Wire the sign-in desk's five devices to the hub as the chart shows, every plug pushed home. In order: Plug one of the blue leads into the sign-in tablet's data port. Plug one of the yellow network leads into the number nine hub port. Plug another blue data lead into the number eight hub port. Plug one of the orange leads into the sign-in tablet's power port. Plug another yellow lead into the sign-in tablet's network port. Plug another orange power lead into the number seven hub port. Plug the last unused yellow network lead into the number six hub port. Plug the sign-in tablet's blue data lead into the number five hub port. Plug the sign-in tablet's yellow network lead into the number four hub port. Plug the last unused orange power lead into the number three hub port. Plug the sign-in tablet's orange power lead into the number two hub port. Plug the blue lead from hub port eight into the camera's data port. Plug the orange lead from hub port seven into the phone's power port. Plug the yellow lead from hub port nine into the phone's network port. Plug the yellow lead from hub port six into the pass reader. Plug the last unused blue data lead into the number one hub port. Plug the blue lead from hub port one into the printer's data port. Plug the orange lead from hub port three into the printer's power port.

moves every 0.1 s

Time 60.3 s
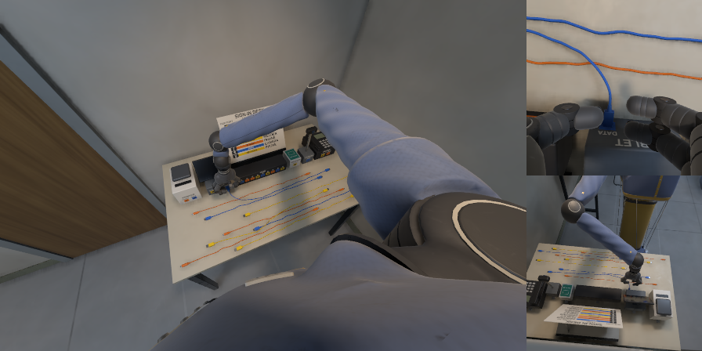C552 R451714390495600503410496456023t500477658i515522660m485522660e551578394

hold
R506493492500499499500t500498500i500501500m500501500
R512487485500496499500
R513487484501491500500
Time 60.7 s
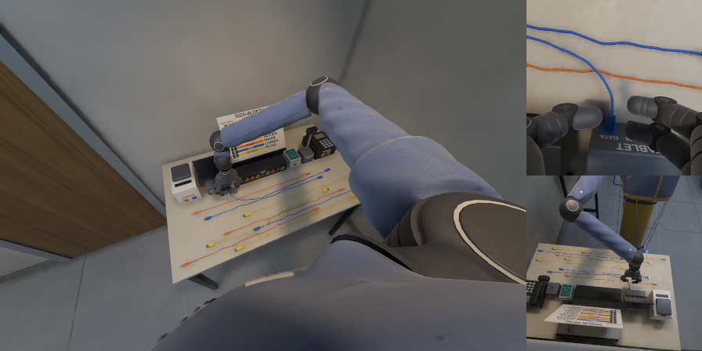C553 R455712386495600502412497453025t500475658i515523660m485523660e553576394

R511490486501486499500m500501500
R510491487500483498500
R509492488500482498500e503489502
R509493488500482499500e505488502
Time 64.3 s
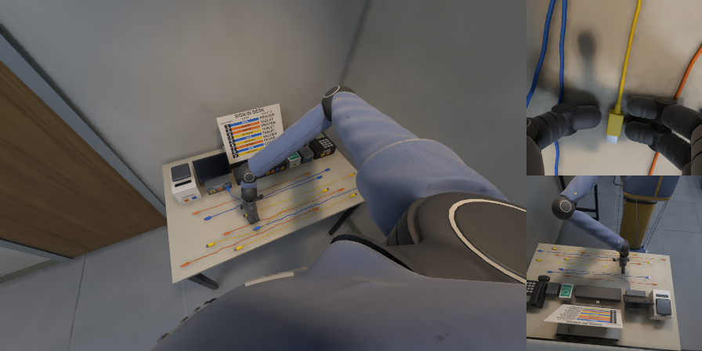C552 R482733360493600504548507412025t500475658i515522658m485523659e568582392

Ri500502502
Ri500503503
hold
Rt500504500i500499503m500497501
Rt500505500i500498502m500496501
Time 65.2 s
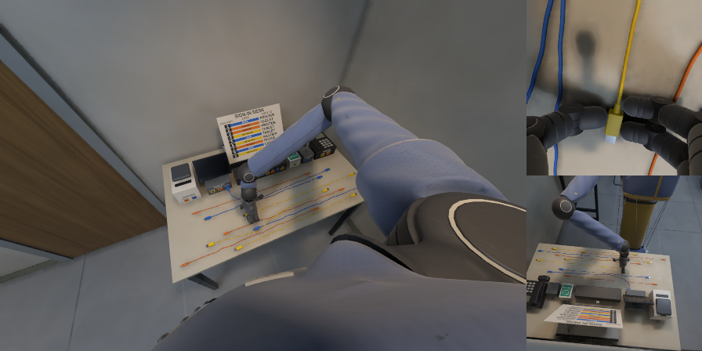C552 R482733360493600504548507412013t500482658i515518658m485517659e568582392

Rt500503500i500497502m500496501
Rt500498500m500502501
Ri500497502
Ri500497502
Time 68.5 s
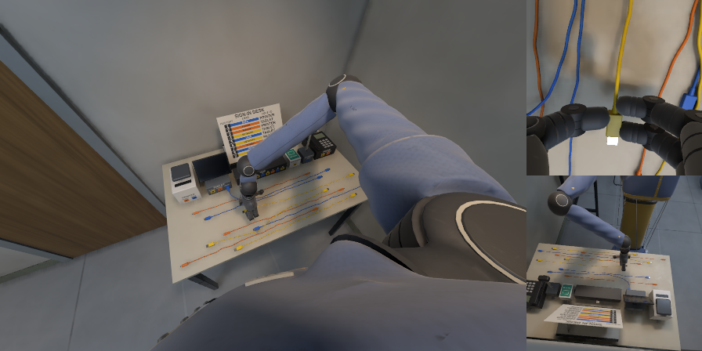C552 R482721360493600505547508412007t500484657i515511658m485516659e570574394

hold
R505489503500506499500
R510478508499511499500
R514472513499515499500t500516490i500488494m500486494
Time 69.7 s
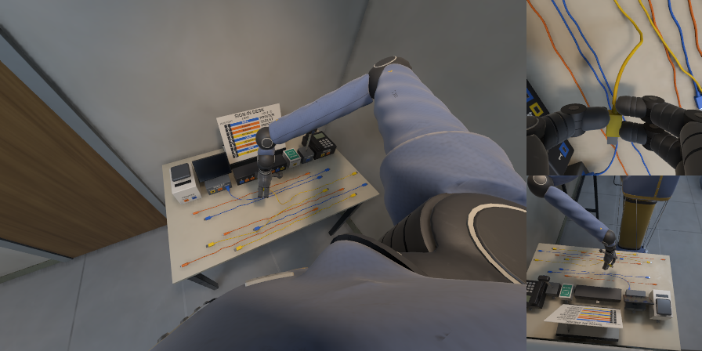C552 R504703381498600504490504401007t500484658i515511658m485516659e599560389

R529498526499519499500e523497491
R528498527499518499500e524497491
R528499527499518499500e525500490
R529499526499518500500e522499490
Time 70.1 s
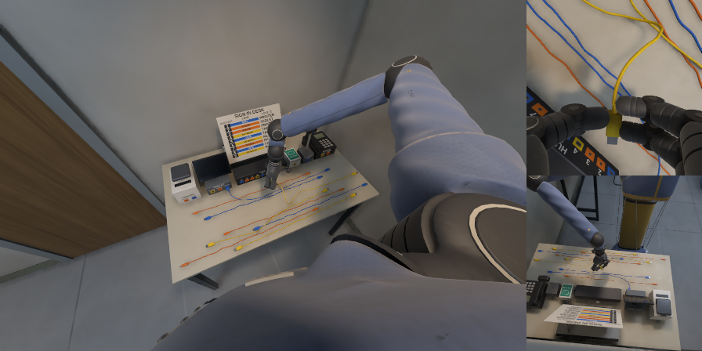C552 R518703395500600502460501409007t500484658i515511658m485516659e609559385

R528500526499518500500e522501490
R528503526500518500500e518504491
R528506526500518500500
R526511525499518500500
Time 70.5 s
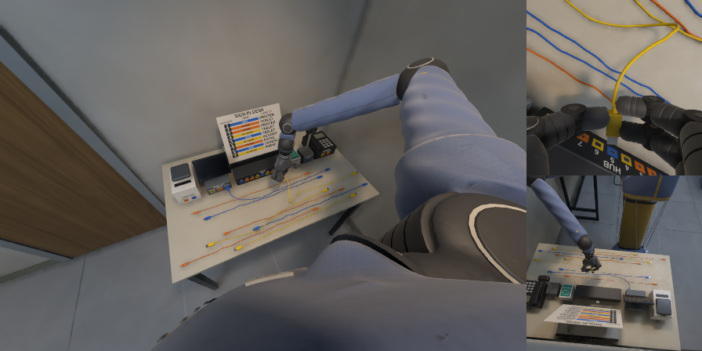C552 R529704405500600501439500421007t500484658i515511658m485516659e617559381

R524517522499518500500
R520525518499518500500
R516530515500518500500e500517498
R511532514500517501500e495519500
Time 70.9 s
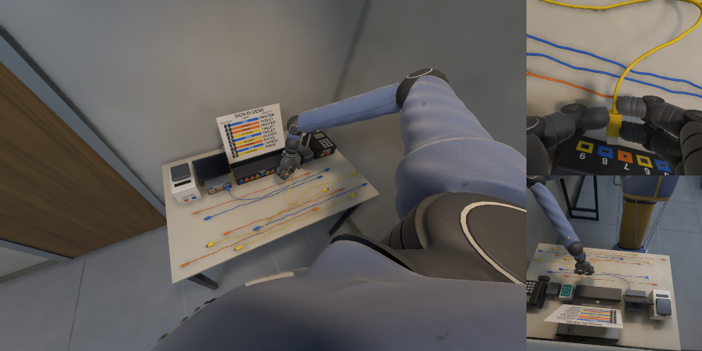C552 R539713415499600498419498441007t500484658i515511658m485516659e619565379

R507530514500516501500
R502523516501511500500
R498515517501505500500
R495508515
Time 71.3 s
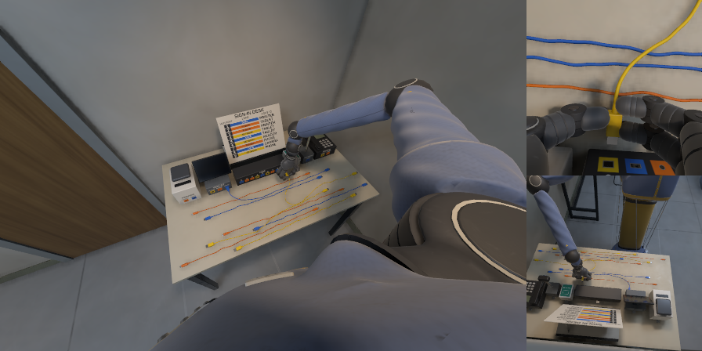C553 R541727423498600498409498458007t500484658i515511658m485516659e615572380

R495503512501501500500
R497499507
hold
hold
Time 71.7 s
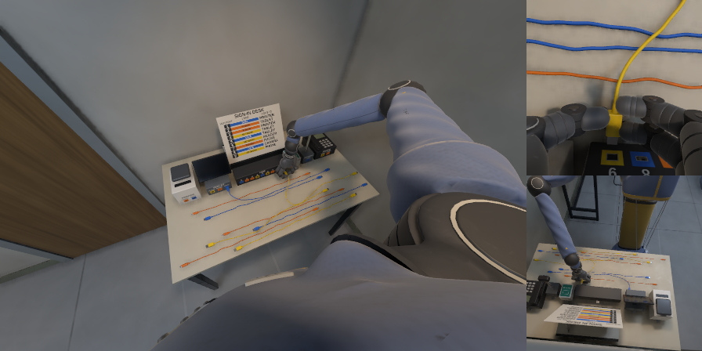C553 R540728427498600498409498459007t500484658i515511658m485516659e612573381

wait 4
R499498499
hold
hold
hold
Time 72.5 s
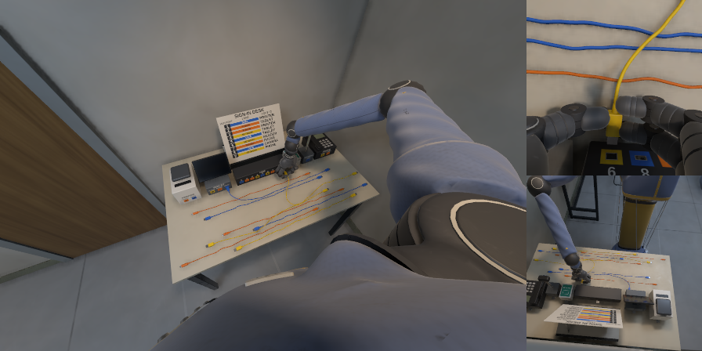C552 R540728427498600498409498459007t500484658i515511658m485516659e612573381

R496498503500500501500
R494498508500500502500
R495499508
R497499505501501501500
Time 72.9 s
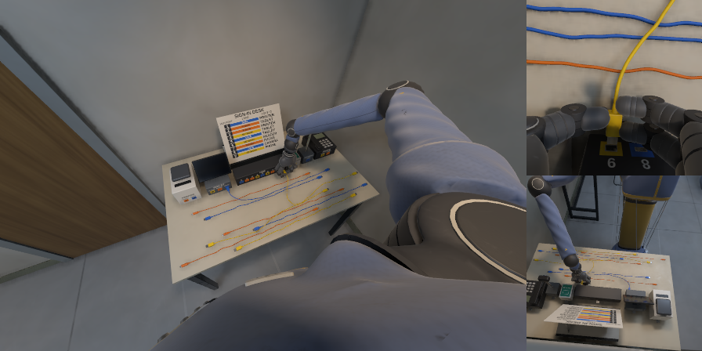C552 R538728430497600498409496459007t500484658i515511658m485516659e611574382

R498498503
R499498502
R498498502
R498498502
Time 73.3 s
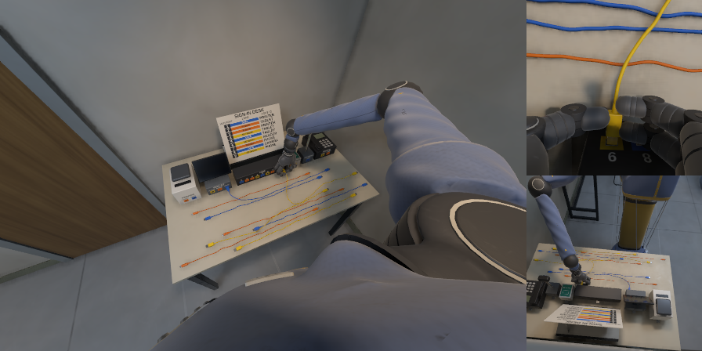C552 R537728431496600499409496460007t500484658i515511658m485516659e610574382

hold
hold
hold
R498498502
R497498504e490500505
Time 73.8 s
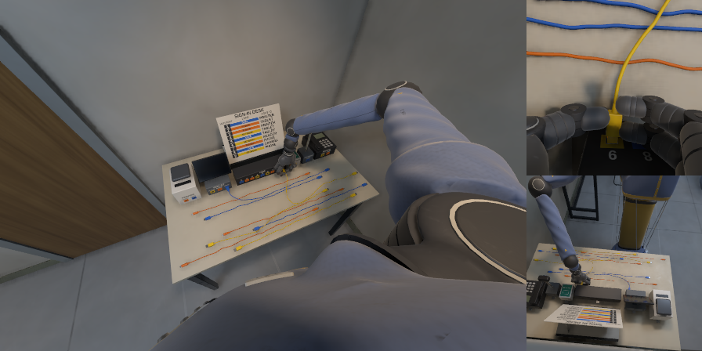C552 R537728432496600499409496460007t500484658i515511658m485516659e610574382

R496498506
R495498508
R494497509
R494497509
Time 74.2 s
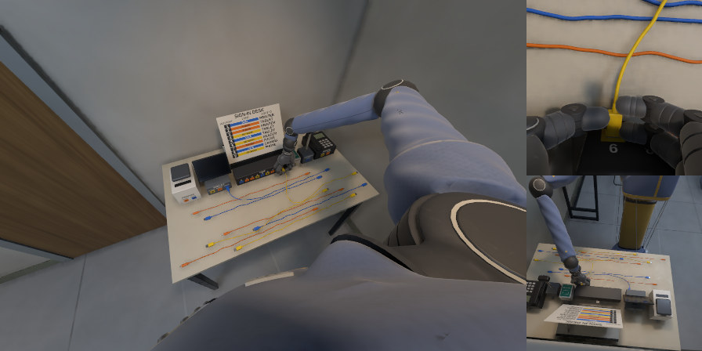C552 R536728434496600499409496459007t500484658i515511658m485516659e608574384

R495497508500500500500
R496497506
R497498502
R499498499
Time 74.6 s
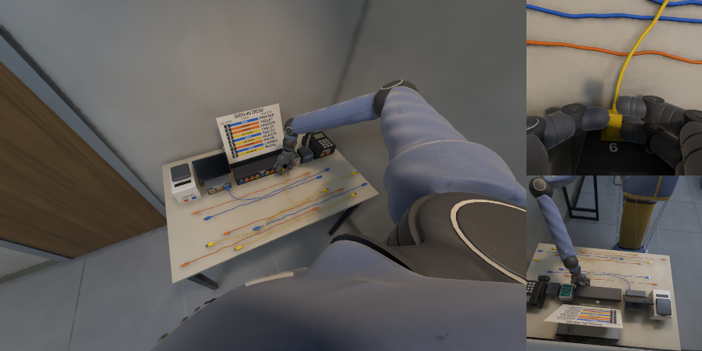C552 R536728435496600500409496458007t500484658i515511658m485516659e608574384

R499498499
hold
R498498499
hold
Ri500488494
Rt500511493i500493496m500490495
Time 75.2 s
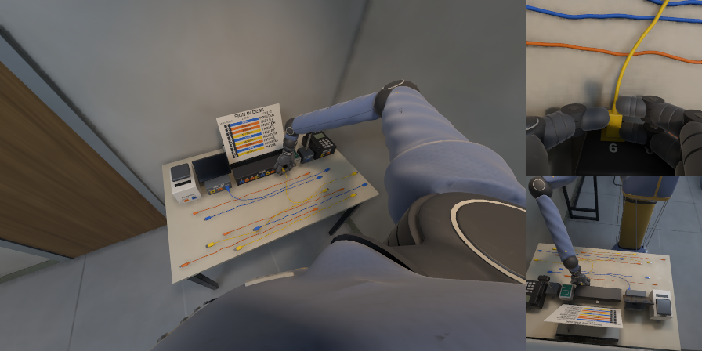C552 R537728434496600499409496459007t500484658i515511658m485516659e608574383

R499498498t500501498i500503500m500499499
R498498498t500494501i500510502m500505501
R497498498t500493501i500511502m500506501
R497498498t500494501m500506501
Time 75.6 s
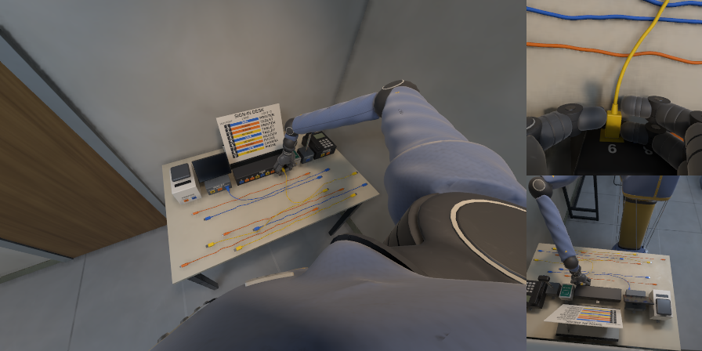C553 R536728434496600499409496459017t500479658i515518660m485519660e608574383

R497498498m500505501
Rt500499500i500501500m500504501
R498497499t500501500
R499494499
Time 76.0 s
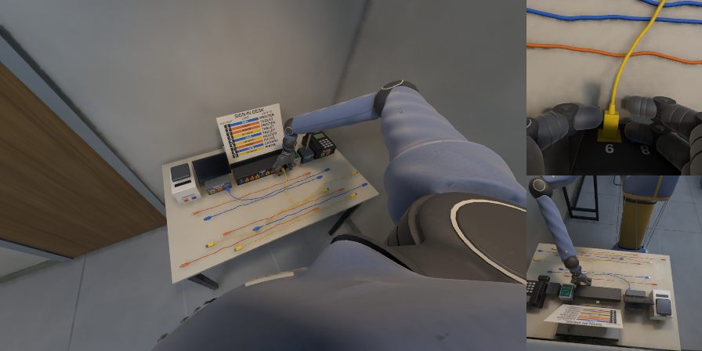C552 R536728433496600499409496459024t500476658i515522660m485523660e608574383

R499490498m500501500
R501484496
R503480492m500499500
R506475484m500498500
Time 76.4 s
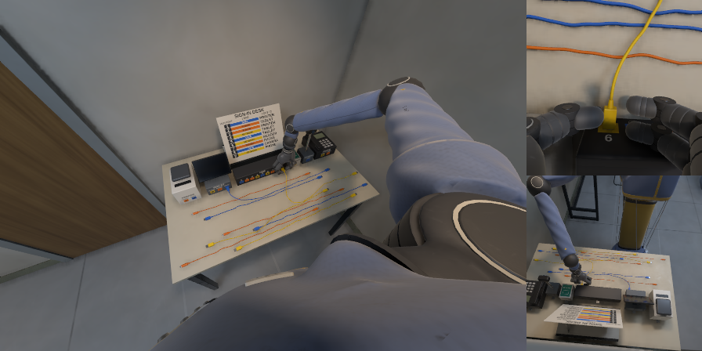C553 R536722432496600499409496459023t500477659i515522660m485524661e611571382

R508474479
R505482485e511490496
R502493494
hold
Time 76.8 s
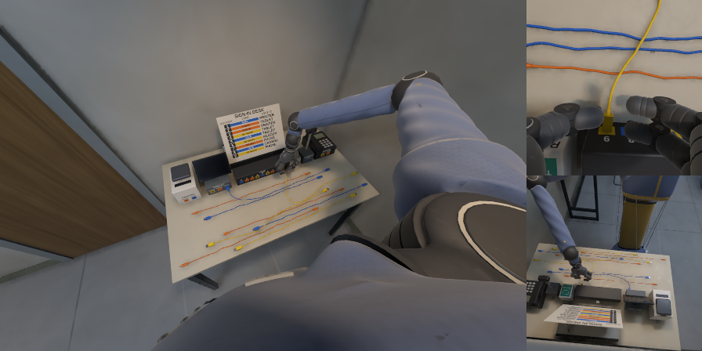C552 R538715427496600499409496459022t500477659i515522660m485522661e617566380

hold
hold
hold
hold
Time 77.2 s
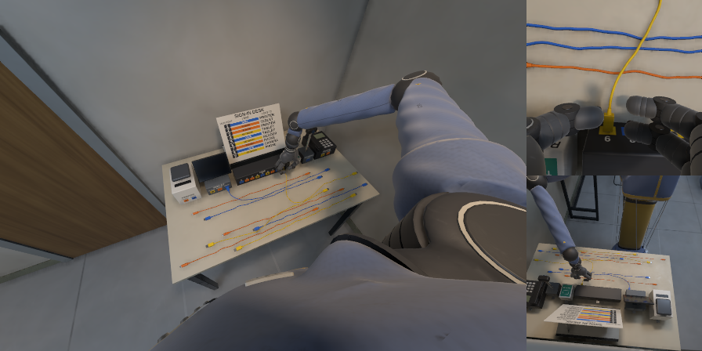C553 R538715426496600499409496459022t500477659i515522660m485522661e617566380

hold
R500498499
hold
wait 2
R494493488500499500500t500498500i500502500m500501500
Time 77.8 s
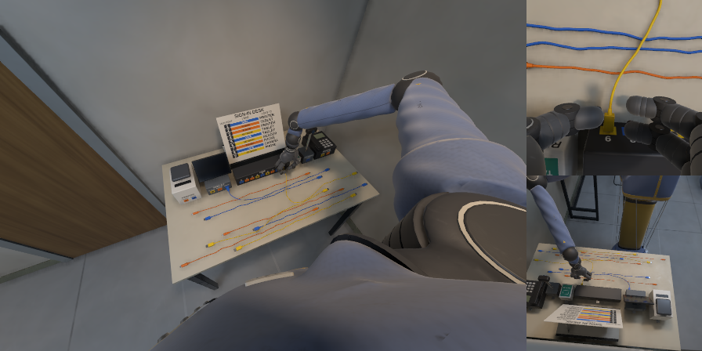C552 R539715427496600499409496459022t500477659i515522660m485522661e617566380

R487487477500497500500
R481484469501492499500
R477484465501487498500
R470485464501483498500e486493508
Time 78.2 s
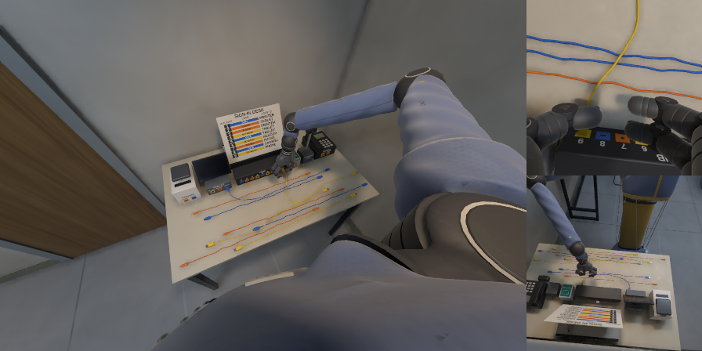C552 R531709415497600500414497449026t500475659i515524660m485523661e617564380

R465487465501482498500e479494511
R460491467501482498500e473498513
R458495469501482499500e468500514
R456497473501483499500
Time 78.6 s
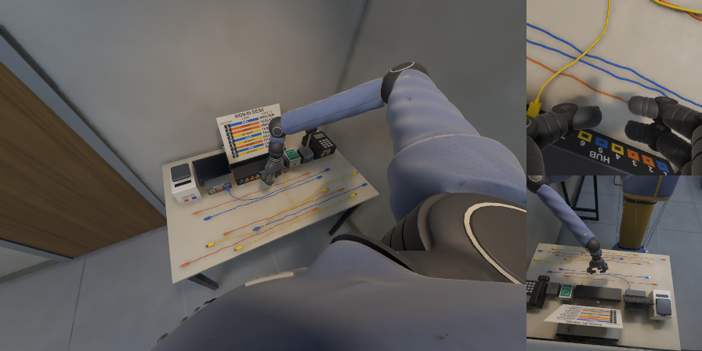C552 R515706401499600501431500428026t500475659i515524660m485523661e606562386

R455497475502483499500
R453498475502482499500
R454499476502482499500e454502513
R454500476502483499500
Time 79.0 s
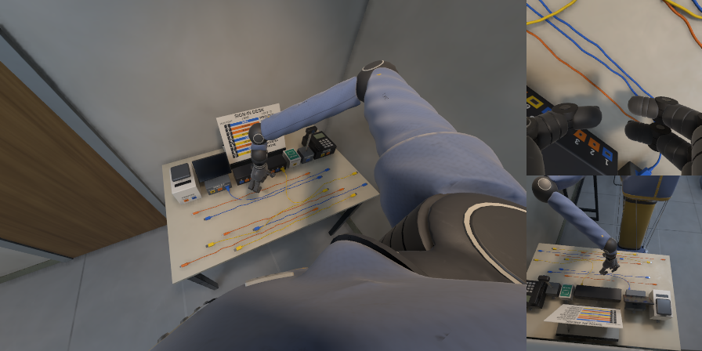C552 R496705391500600504453504412026t500475659i515524660m485523661e587563392

R454499476502483500500
R454499475501482500500
R454499475502482500500e453504505
R454499476502483500500e452501504
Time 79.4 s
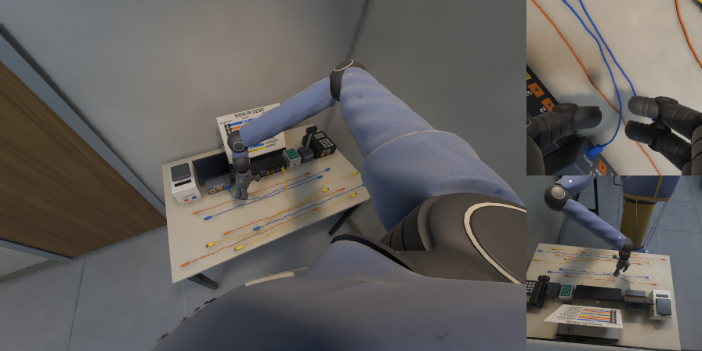C552 R476706381499600507478507403026t500475659i515524660m485523661e567565395

R454499476502483500500e453503502
R455500475502482500500e454505500
R455500476502482501500e456505498
R455502476502482501500e458505497
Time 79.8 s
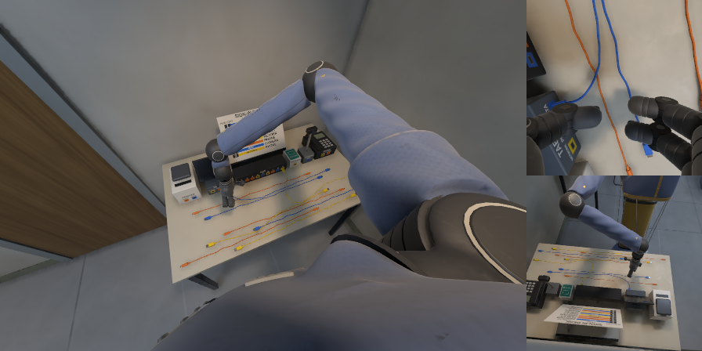C552 R456706371497600509505509401026t500475659i515524660m485523661e546565395

R456504476503483501500e457507495
R458508476503483501500e460509494
R461513476502484501500e462512492
R467516479501485501500e469513492
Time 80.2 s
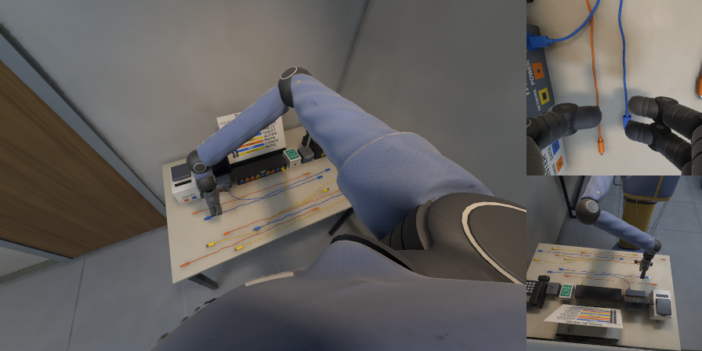C552 R438711361494599511530512405026t500475659i515524660m485523661e527569392

R472517482501487502500e475513492
R478517486502489502500e481513493
R483514488501491501500
R491508493
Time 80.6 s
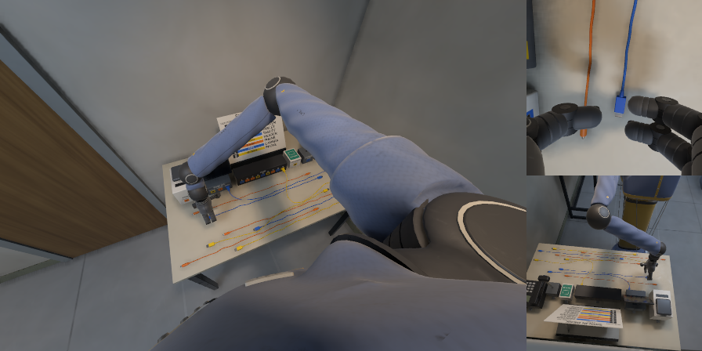C552 R429718356491599511544514412026t500475659i515524660m485523661e516574389

hold
R500499499501500501500
hold
R500499499500500500500
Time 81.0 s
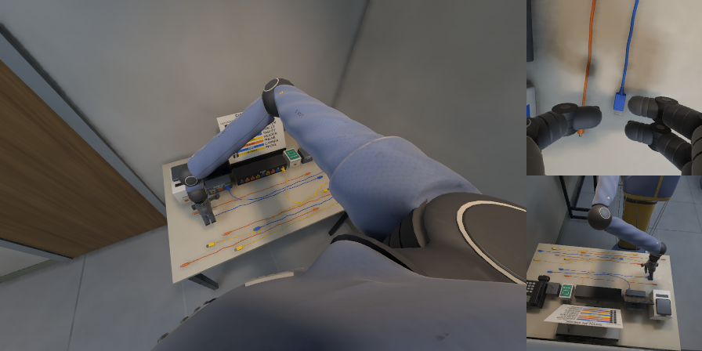C552 R427719355490599512547515413026t500475659i515524660m485523661e516575389

hold
hold
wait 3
R499500499
hold
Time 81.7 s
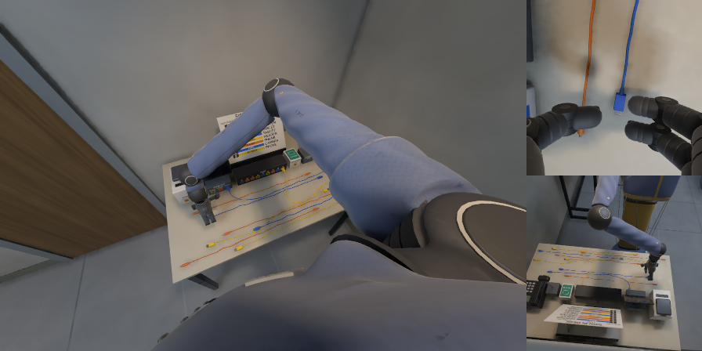C552 R427719355490599511547515413026t500475659i515524660m485523661e516575389

hold
hold
R500509499
R500519500500499500500
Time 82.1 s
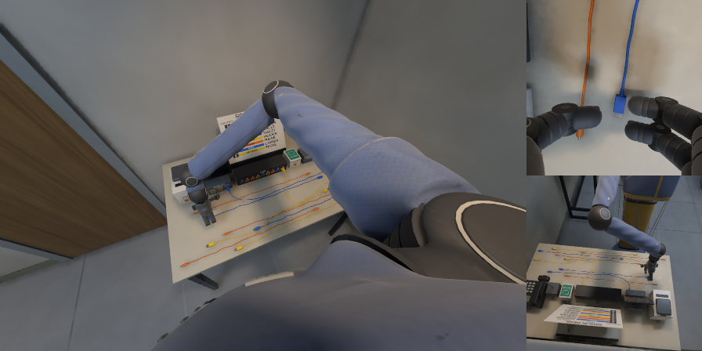C552 R427723355490599511547515413026t500475659i515524660m485523661e516576389

R500522500
R499519500
R499517499
R500514498
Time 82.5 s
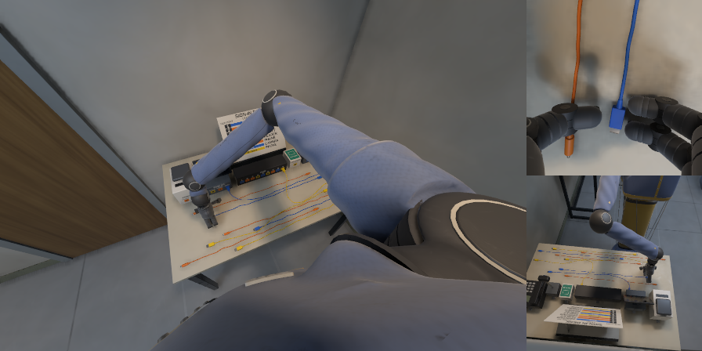C552 R427731355490599511547514413026t500475659i515524660m485523661e515583387

R500509499501499501500
R500506498
R500504499500500500500m500501500
Ri500501502
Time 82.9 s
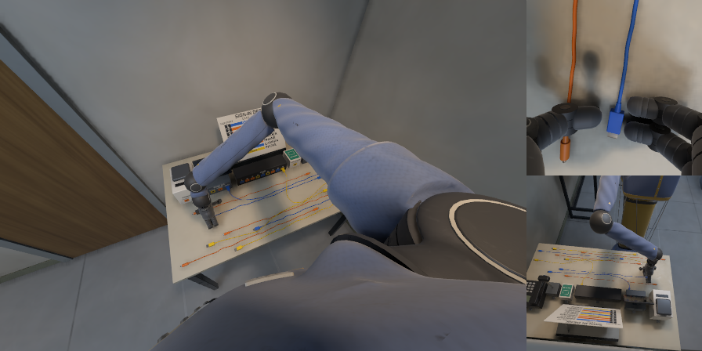C552 R427733356490599511548514413025t500475658i515522658m485522659e515585387

hold
Ri500502503m500502501
Rt500505500i500498503m500497501
Ri500497502m500496501
Rt500505500m500496501
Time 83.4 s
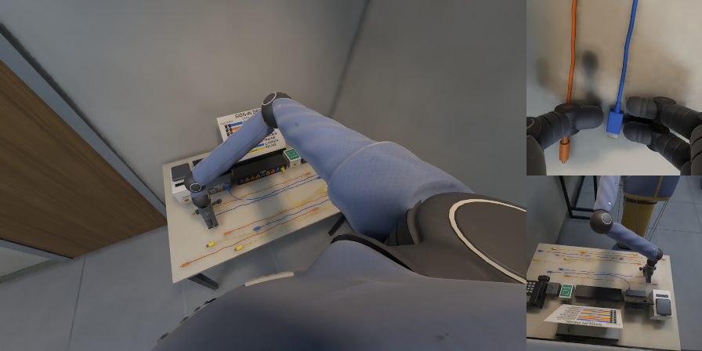C552 R427733355490599510548514413019t500479658i515520658m485520660e515585387

Rt500503500i500497501m500496500
Rt500503500i500497502m500496501
Rt500503500i500497502m500496501
Rt500504500i500498502m500496501
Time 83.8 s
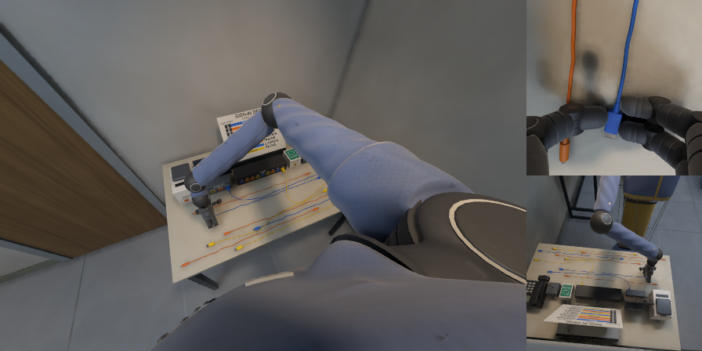C552 R427733355490599511548514413011t500482659i515516658m485515660e515585387

Rt500498500i500497502m500501501
Ri500497501
Ri500497501
Ri500497502
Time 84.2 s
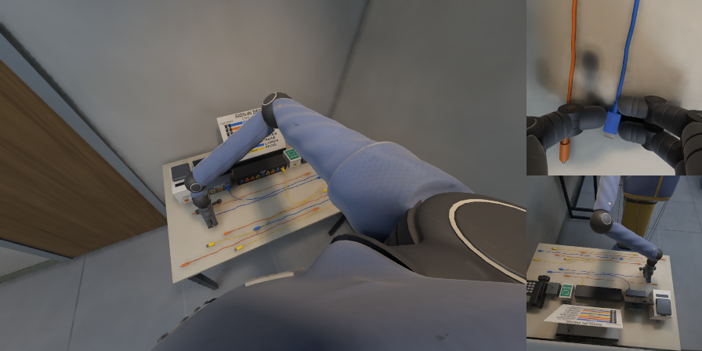C552 R427733356490599511548514413011t500481659i515512659m485515659e515585387

Ri500497502
Rt500502500i500502502
Rt500505498i500501500m500498499
hold
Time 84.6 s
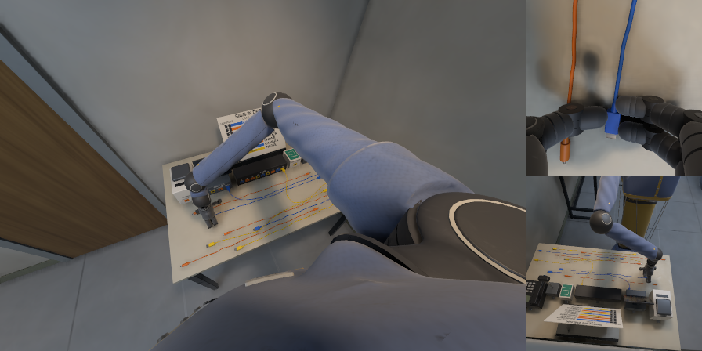C552 R427733356490599511548515413009t500482658i515511658m485515659e515585387

Ri500499500m500497499
Rt500504498
Ri500498500
Rt500505498m500497499
hold
R500502499
Rt500506497i500496499m500495499
hold
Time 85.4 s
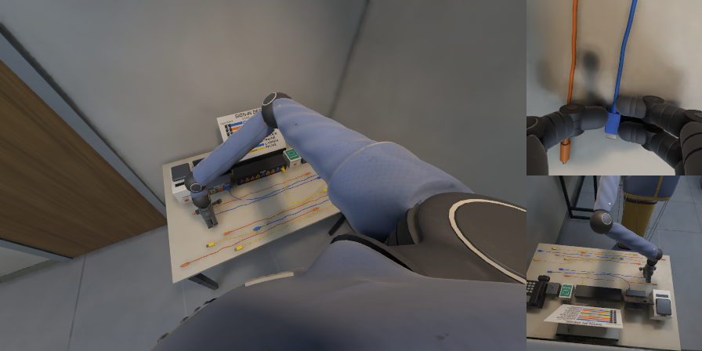C552 R427733356490599511548515413008t500482658i515511658m485515659e515585387

hold
Rt500507496i500495498m500494498
R500498499
R500493499t500509496e498494501
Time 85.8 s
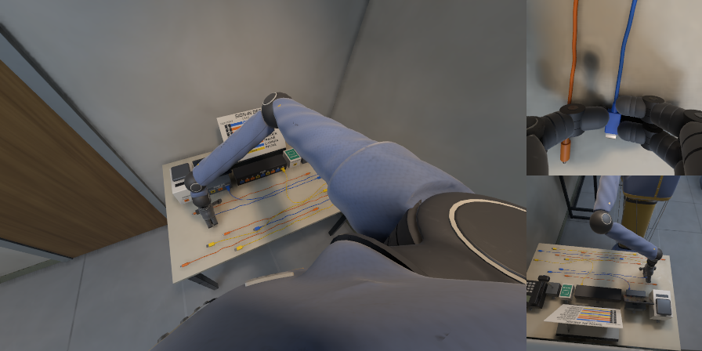C552 R427733356490599511548515413007t500483658i515511659m485515660e516585387

R500486498t500509496i500494497m500493497
R499479498
R499474499t500510495i500492496m500491496
R500474499
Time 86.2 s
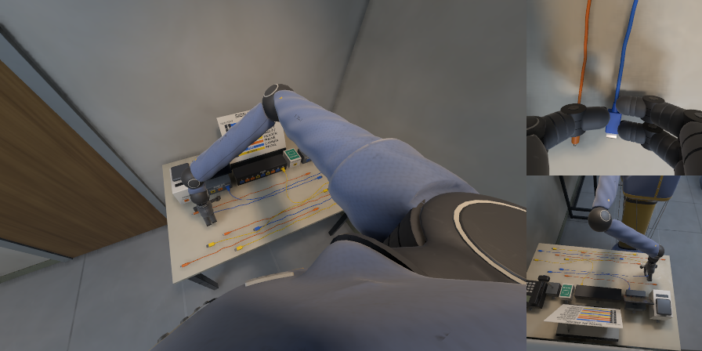C552 R428724355489599511548515413007t500484658i515511660m485515660e516579388

R500484499
Rt500511494i500491495m500490495
hold
Rt500512493i500490495m500489494
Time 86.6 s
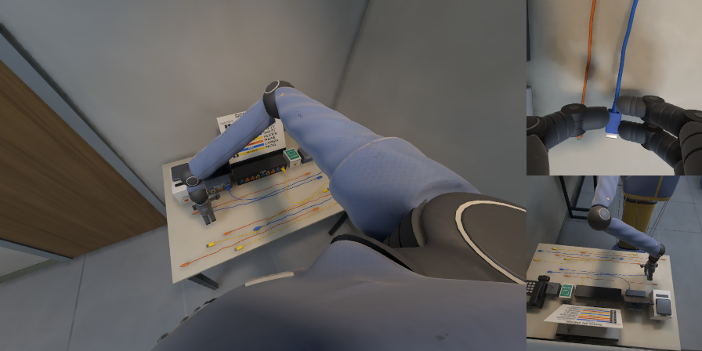C552 R427721355489599511548515413007t500484658i515511660m485515660e517576389

R500498499
R506492502500503500500t500513492i500489494m500488494
R513484506500507500500
R521477511500511500500
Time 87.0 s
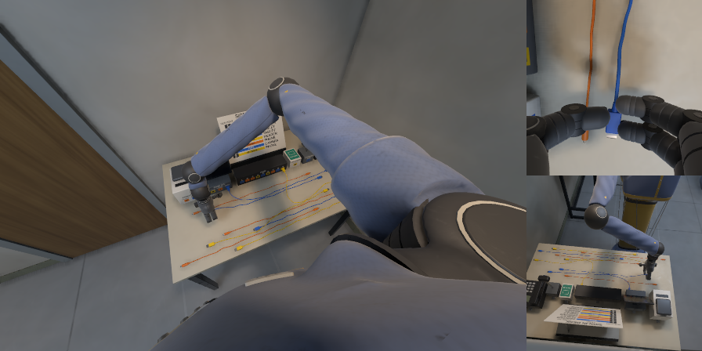C552 R432717357490599512541515410007t500484658i515511660m485515660e520575390

R526473514500514500500t500515491i500488493m500487493e526482509
R531472518500516500500e530479509
R536474520499517499500
R540479523499517499500t500516491i500487493m500486493
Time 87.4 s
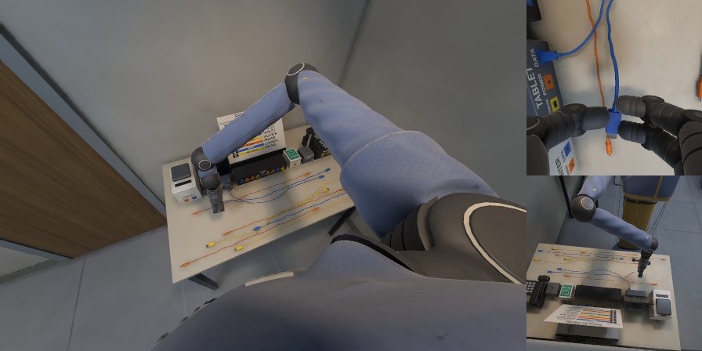C552 R446705366493599513518514403006t500484658i515511660m485515660e534566394

R543486524500517499500
R544492525500518499500t500517490i500486492m500485492e544493504
R544495525499518500500t500517489i500485491m500484491e546494502
R544498525500517500500e545497500
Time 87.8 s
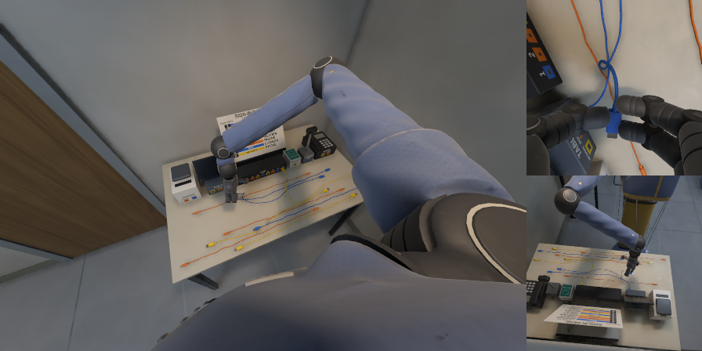C552 R465702377496599514492514401006t500484659i515511660m485515661e554562396

R545499525500517499500e544500498
R544499525500518499500e543499497
R544499525500518500500e544499495
R545499525500518500500e544497494
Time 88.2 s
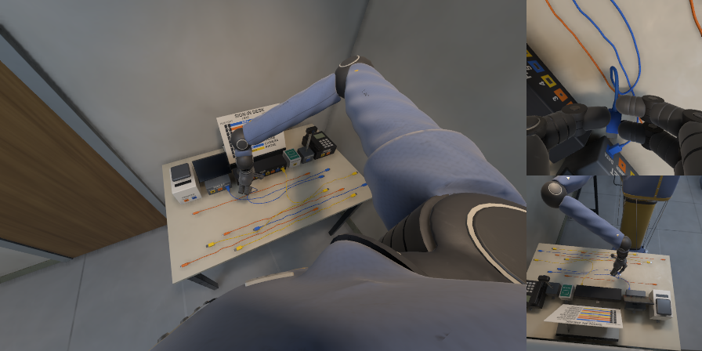C552 R485702389500599514466513407006t500484659i515511660m485515661e573561395

R545498525500517500500e543498492
R544499525500517499500e541499492
R545499525500518499500e539498491
R545501526500518500500e540500489
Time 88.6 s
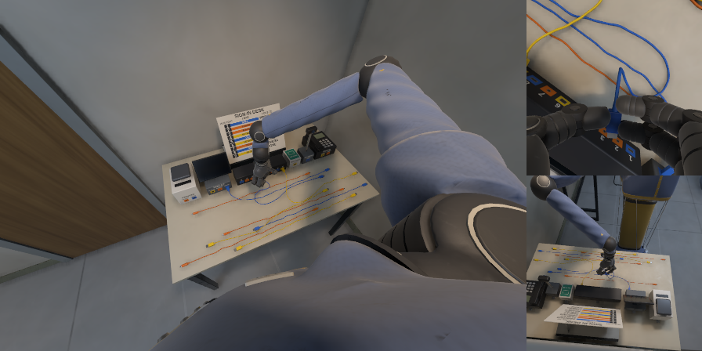C552 R505703400504599513442513419006t500484659i515511660m485515661e591560391

R544503526500518500500e537500489
R543510524500517500500e531505489
R540516523500517500500e527511489
R534525519500517500500e519516491
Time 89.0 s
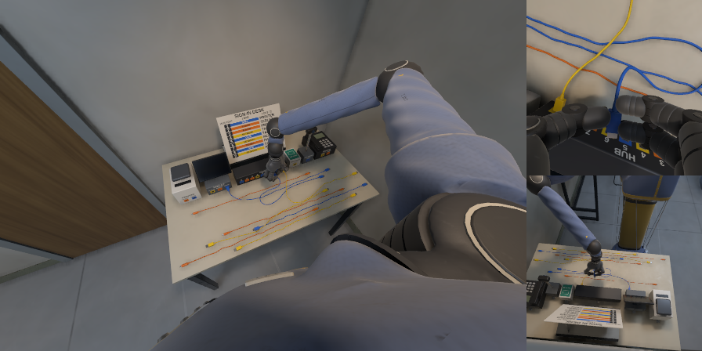C552 R523709411507599511423512437006t500484659i515511660m485515661e604562386

R528531517500516500500e510518494
R522532515501515500500e504519496
R515529515501513500500e499518498
R508522516501509500500
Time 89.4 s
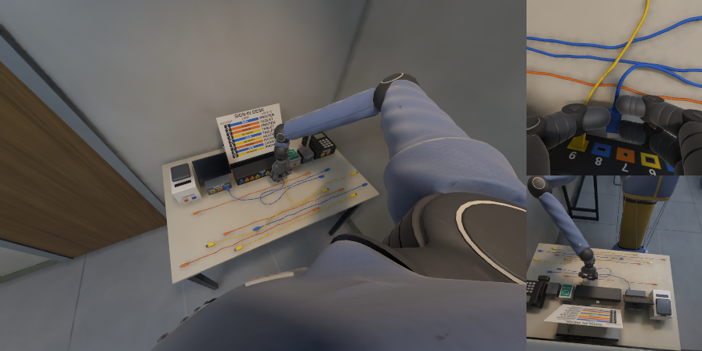C552 R532723419509599509412512455006t500484659i515511660m485515661e606569385

R501515518
R497507516501501500500
R495502512
R496500507
